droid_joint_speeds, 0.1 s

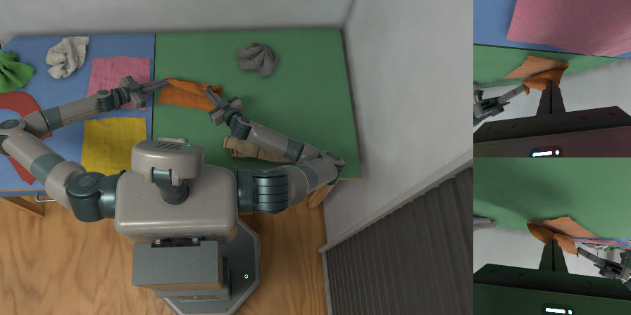R joints 25 39 -61 119 -9 -42 -126, 601 -59 874, 79 50 -36, -53 85 0, 2. L joints 59 52 -93 101 1 4 -119, 644 118 885, 49 -80 -36, 85 52 0, 2. Torso joints 760. Base. Camera -215 -135 2357, 34 -2 -94, -3 -100 1

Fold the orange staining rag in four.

[0.30, 0.25, -0.30, -0.15, 0.37, 0.63, -0.16, 0.99, 0.36, -0.10, -0.45, -0.39, -0.13, 0.74, 0.17, 1.00, 0.000, 0.000, 0.000, 0.00]
